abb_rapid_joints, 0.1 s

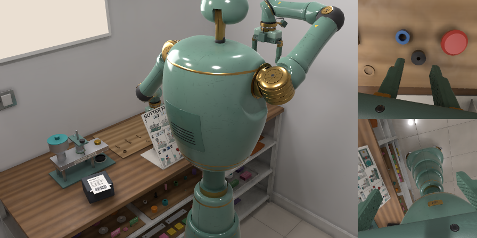R joints 124 8 -97 95 -90 104 -129, 347 26 582, 0 0 -100, 0 -100 0, 110. L joints -12 39 23 59 68 -83 63, 188 628 66, -1 0 -100, 98 -20 -1, 38. Torso joints 568. Base. Camera -934 -829 1113, 58 65 -48, 73 -68 -3
T_ROB_R: MoveAbsJ [123.6,8.3,-97.2,95.0,-90.1,103.5,-129.0], vmax, fine, tool0;
T_ROB_R: g_MoveTo 110.0;
T_ROB_L: MoveAbsJ [-12.3,39.4,23.2,59.3,68.4,-82.7,63.3], vmax, fine, tool0;
T_ROB_L: g_MoveTo 38.4;
Set_torso [567.8];
Set_base [0.0,0.0,0.0];

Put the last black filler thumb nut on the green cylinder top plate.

T_ROB_R: MoveAbsJ [123.6,8.3,-97.2,95.1,-90.0,103.5,-129.0], vmax, fine, tool0;
T_ROB_L: MoveAbsJ [-11.4,38.9,22.8,57.7,67.3,-81.0,63.2], vmax, fine, tool0;
